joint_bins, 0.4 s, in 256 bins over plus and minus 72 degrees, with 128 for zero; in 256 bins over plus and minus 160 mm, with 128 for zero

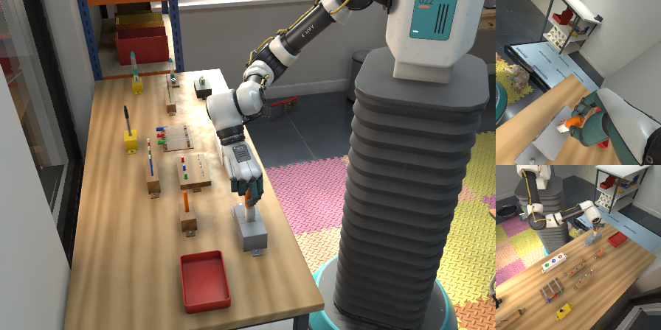R joints -4 46 113 65 -70 -33, 416 -362 125, 0 0 -100, 67 74 0, 14, tips 16 31 124, 23 59 125, 7 60 125, -10 42 56, -22 41 51. Torso joints 447. Base. Camera 1201 -44 804, -76 -31 -57, -37 93 -1

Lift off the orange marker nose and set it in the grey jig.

155 115 105 141 79 69 0 128 128 128 128 128 128 128 128 128 128 128 128 128 129 128 128 128 128 128
